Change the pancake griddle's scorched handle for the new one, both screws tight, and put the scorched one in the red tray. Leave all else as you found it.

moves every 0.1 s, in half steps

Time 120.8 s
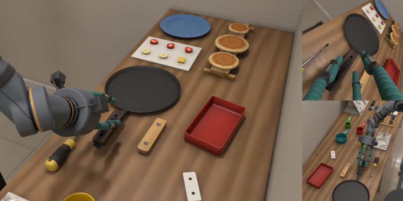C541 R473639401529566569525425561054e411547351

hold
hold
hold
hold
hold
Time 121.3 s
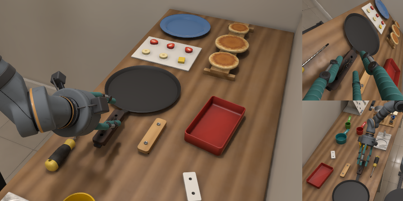C541 R473639401529566569525425561054e411547351

R500514500500502500500
R501528502e517512500
R501532502500502500500
R503526501
R498516501
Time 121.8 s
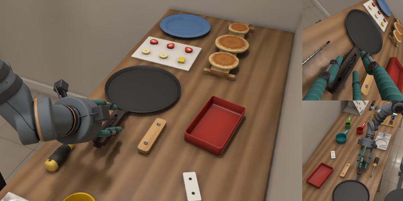C541 R473645401530566569526425561054e414550351

hold
hold
hold
R500502500500500500476
hold
hold
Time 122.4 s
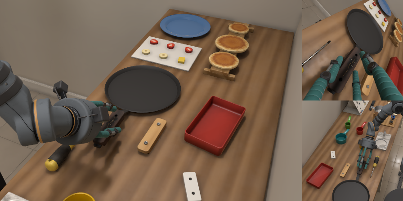C541 R473646401530566569526425561052e414551351

hold
hold
hold
hold
R500498500
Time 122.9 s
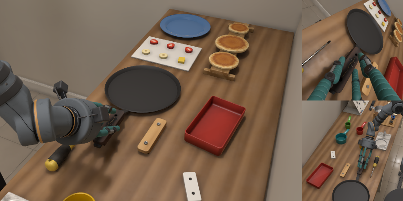C541 R473646401530566569526425561040e414551351

R500488500
R500476500
R500464500
R506460500
R536464505500502500500
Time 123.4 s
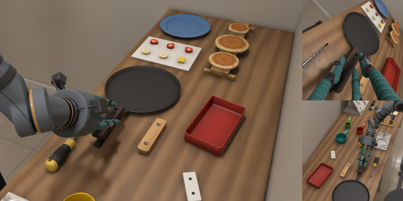C541 R473639401530566569526425561040e412546351

R570474509500504500500
R592490511500506500500
R601498510500508500500
R601498512501508497500
R601498512501508497500
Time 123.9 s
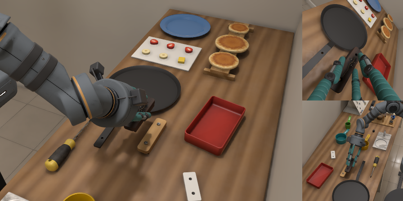C541 R497636404532566567529425560040e426550352

R603498512499508498500
R605498511499510498500
R603500512499510498500
R603500512501508497500
R603498512501508497500
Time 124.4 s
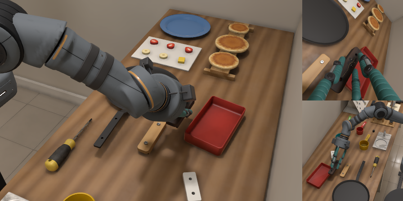C541 R521636407535567566533425558039e446558355

R602500510499510498500
R594508511499510496500
R581518509
R551528504
R521532498501504497500
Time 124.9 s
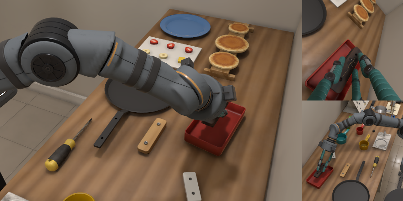C541 R546638410539567564535425556040e462568360

R501520497
R497506497
hold
hold
hold
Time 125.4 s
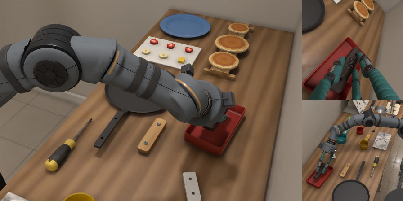C541 R547642410541566563536425555040e462570360

hold
hold
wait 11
R503516501
R505534502
R505542502500500500500
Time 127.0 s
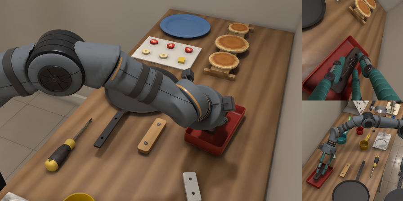C541 R547647410540566563536425556040e463573360

R503542501
R500530500
R498518501
R498510501
R500504500
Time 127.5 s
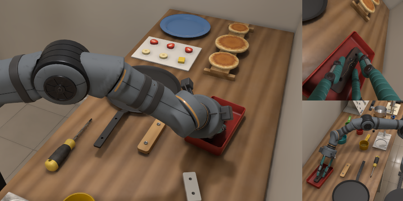C541 R547653411541566563536425555040e464577361

hold
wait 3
R500500500500500500511
hold
hold
hold
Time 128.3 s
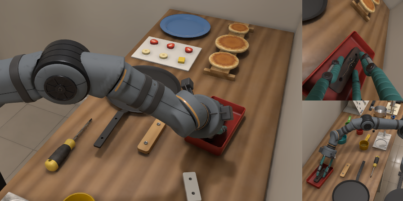C541 R547653411541566563536425556047e465577361

R500492500
R500472500
R496448500
R486428497
R467428493500498500500
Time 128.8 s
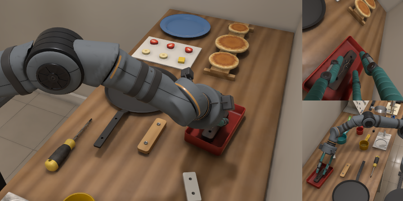C541 R546643410541566563536425556051e462570360

R434454485502494499500e448454477
R406482479502490499500e430466469
R392496475502490499500e426474469
R391500478504490500500
R391502478504488500500
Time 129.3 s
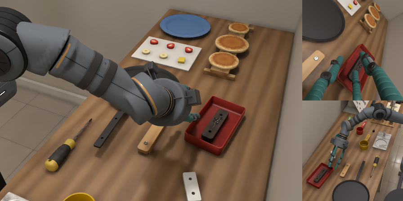C541 R523636405538564566531423556051e443559353

R395508478503488501500
R412528483503490501500
R437544488
R468550495
R490542497501496502500
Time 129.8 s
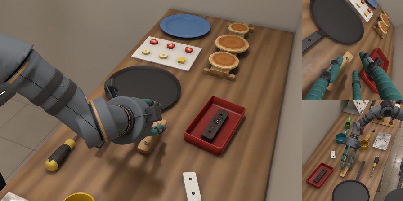C541 R503644400535563570527422557051e432559349

R497524499
R500508500
R500500500
hold
hold
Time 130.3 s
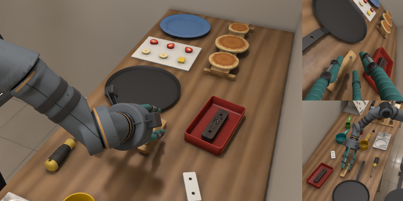C541 R503647400533563570527422557051e433561349

R499514498
R499528496
R499532498
R500528500
R500516500
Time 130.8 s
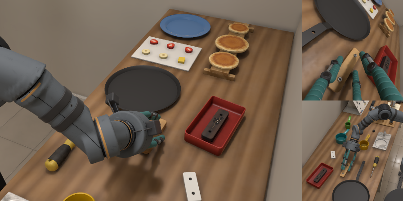C541 R502653400533563570527422557051e435566349

hold
hold
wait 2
R500498500
hold
hold
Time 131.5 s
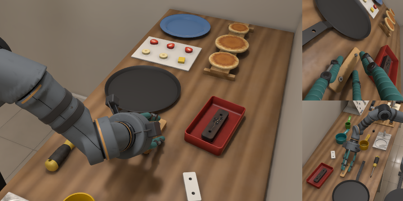C541 R502653400533563570527422557051e435566349

hold
R501502502500500500479
hold
hold
hold
hold
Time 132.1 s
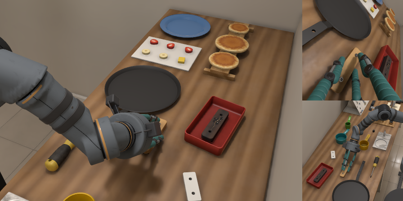C541 R503654400533563570527422557040e435566349

hold
hold
R500496500
R498480501
R497458499
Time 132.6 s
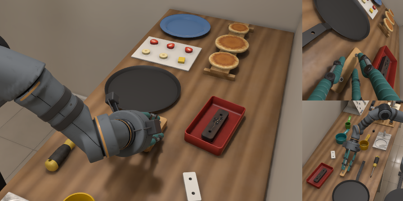C541 R502651400533563570527422557039e434565349

R496440500
R489432500
R462448502500498500500
R430472501500496500500
R409488503502494499500
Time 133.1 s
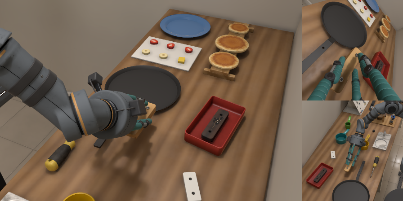C541 R492638400533563570526422558039e425552349

R405498503501492502500
R411506502501492502500
R423510502
R451520502501496502500
R479528502501496502500
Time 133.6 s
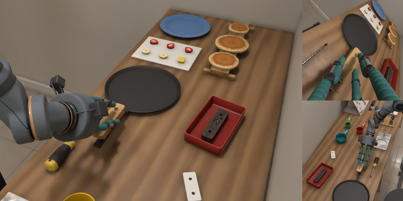C541 R473640400530563572524422558039e413548350

R496522501
hold
hold
hold
hold
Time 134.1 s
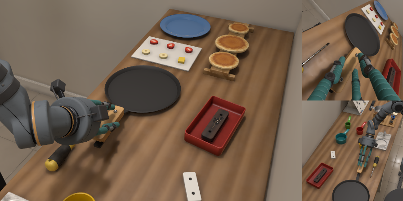C541 R473642401529563572524422558039e414549350

hold
hold
hold
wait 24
R500506500500498500500
R500510500502496499500
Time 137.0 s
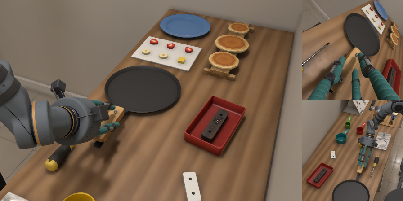C541 R473643401529563572523422559039e414550350

R500510500502496499500
R500508500
R500508500
R500508500e494508502
R500506500
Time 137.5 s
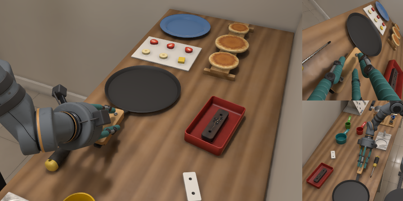C541 R473645401528562573522422558039e416553349

R499506498
hold
hold
R500502500
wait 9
R500502500500500500512
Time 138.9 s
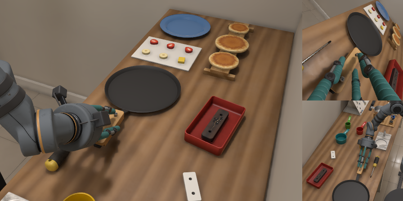C541 R473646400528562573522422558039e416553349

hold
hold
hold
hold
R500484500497496497500
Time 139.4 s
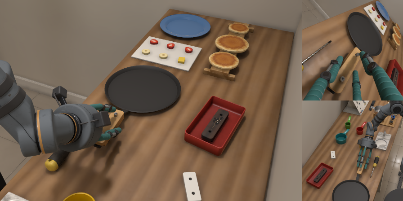C541 R473646400528562573522422558051e416553349

R500462500493492492500
R501454504481476478500
R501460508466456462500
R503474507470460467500
R502488506485482484500
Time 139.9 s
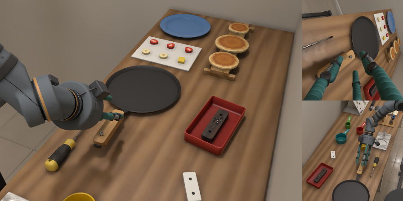C541 R473637401525570567489434574052e411544353

R501498502
R499500498500500500500
hold
R500500500500500500468
R501502504489482487500
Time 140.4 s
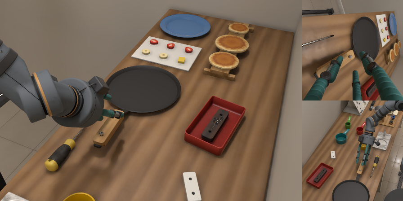C541 R473636401525571566487435575051e411544353

R504502509468454467500
R505502513457436456500
R505502513455428455500
R505502513456426459500
R505502513458424463500
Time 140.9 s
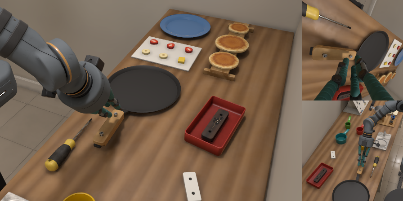C541 R474637404519583552427477564020e412541359

R505502513459420466500
R505502513461418470500
R505502513462418474500e520500531
R504502511463416476500e521504533
R502502512464414480500
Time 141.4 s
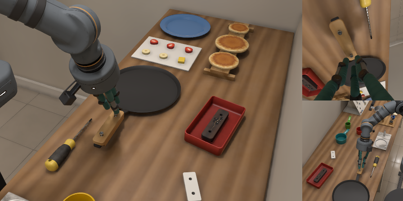C541 R476637408512594532401514493020e417540367

R504502511466412485500
R504504511468412489500
R504506509469414493500
R502508506473418496500
R501514502477422500500
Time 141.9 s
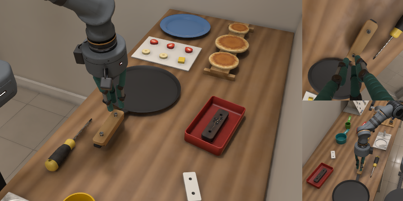C541 R477638410504599510441511420020e426540376

R497516499482436503500
R497512499486452503500
R497506499490470502500
R500502500
hold
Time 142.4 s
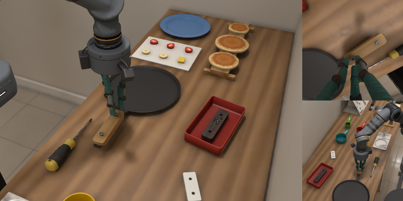C541 R476641410500600500477500403020e431541381

hold
R500502500500498500500e495506498
R499506498500488500500
R500510496500478500500
R501514497500472500500
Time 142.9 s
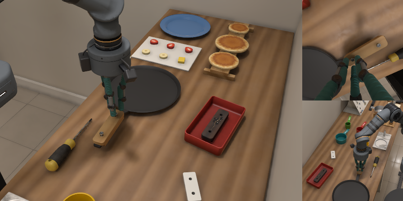C541 R476642409500600500485500401020e431542381

R502514499500474500500
R500512500500478500500
R499510498500482500500
hold
R500502500
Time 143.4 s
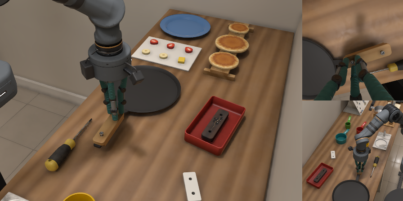C541 R477645409500600500503500400020e432543381

hold
hold
R500500500500500500488
hold
hold
hold
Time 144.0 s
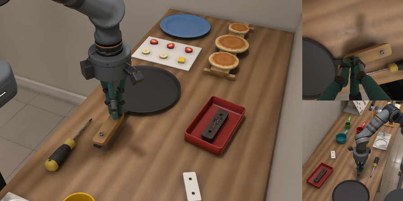C541 R477645409500600500503500400011e432543381

hold
R500500500
R500500500500506500496
R500500500500544500500
R500500500502584499500
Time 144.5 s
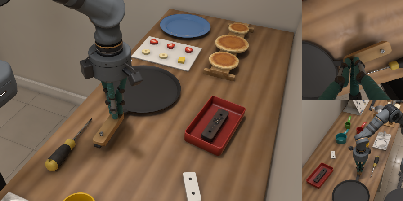C541 R477645409500600500497500400010e432543381

R500500500502602499500e492510497
R500500500501606502500
R500500500501606502500
R500500500503606501500
R500500500502606499500e493512498
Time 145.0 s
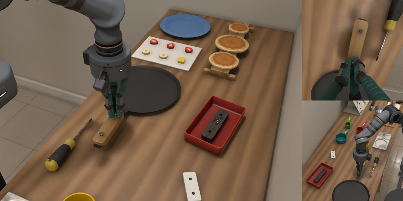C541 R477645409500600500411500454010e431545381

R500500500500608500500
R500500500500608500500
R500500500503606501500
R500500500503606501500e492512495
R500500500502606499500
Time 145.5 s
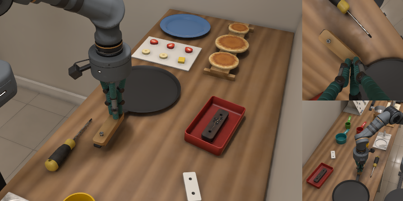C541 R477645409500600500414500550010e430548381

R500500500500606500500
R500500500501606502500
R500500500503606501500e495512498
R500500500502606499500
R500500500500606500500
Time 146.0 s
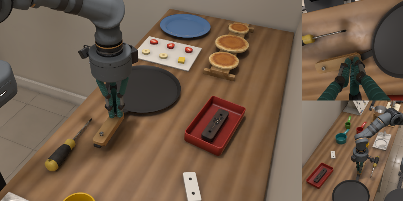C541 R477645409500600500496500600010e429551381

R500500500500606500500e492516501
R500500500500606500500
R500500500502606499500
R500500500502606499500
R500500500500606500500
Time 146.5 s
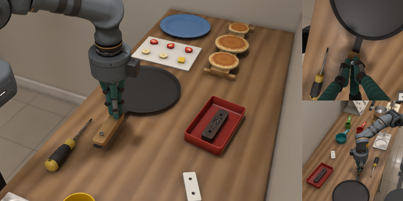C541 R477645409500600500576500565010e427555381

R500500500500606500500e494516502
R500500500500606500500
R500500500502606499500
R500500500502606499500e494520502
R500500500501606502500
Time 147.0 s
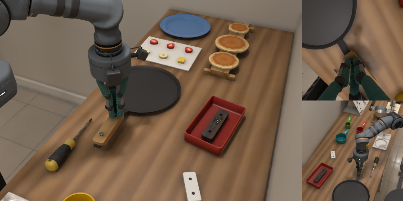C541 R477645409500600500593500462010e425559381

R500500500501606502500
R500500500502608499500
R500500500500600500500
R500500500500562500500
hold
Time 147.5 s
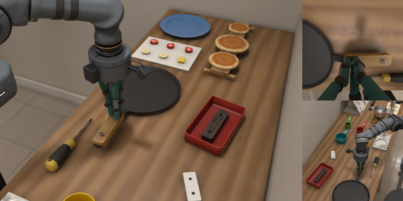C541 R477645409500600500531500405010e425563382

hold
R500500500500500500500
hold
R500500500500500500510
R500500500500500500507
hold
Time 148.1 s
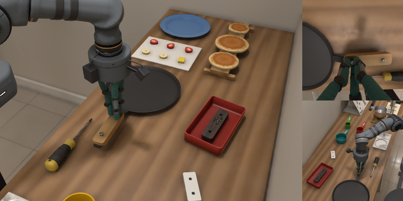C541 R477645409500600500530500404015e425563382

hold
R500500500500492500500
R500500500500454500500e499496498
R500500500500416500500
R500498500500398500500
